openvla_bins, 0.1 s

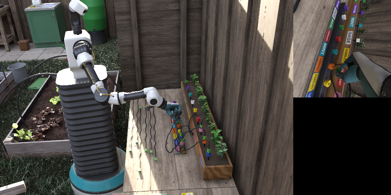R 199 140 1806, 56 82 -8, 58 -32 75, 0, tips 25 36 124, 16 57 125, 7 45 63, -10 43 55, -22 42 51. Base. Camera 1066, -6 -88 -47

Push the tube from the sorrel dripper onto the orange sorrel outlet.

128 127 128 131 129 130 0 129 127 128 128 129 129 128 128 128 128 128 128 128 128 128 128 128 128
